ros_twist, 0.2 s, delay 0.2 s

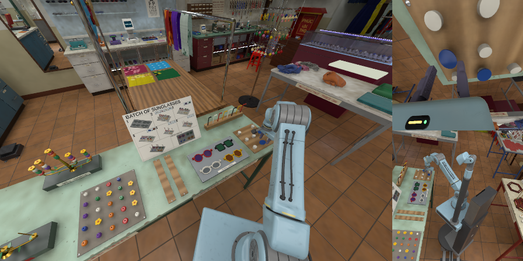R 690 -74 47, 0 0 -100, 72 70 0, 42. Base. Head 15 46. Camera 18 205 713, 67 18 -72, 26 -97 0

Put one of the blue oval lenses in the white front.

twist: {linear: {x: -0.001, y: 0.001, z: -0.021}, angular: {x: 0.00, y: 0.00, z: 0.02}}
gripper: {position: 0.042}
cmd_vel: {linear: {x: 0.000, y: 0.000}, angular: {z: 0.00}}
head: {pan: 0.00, tilt: 0.00}
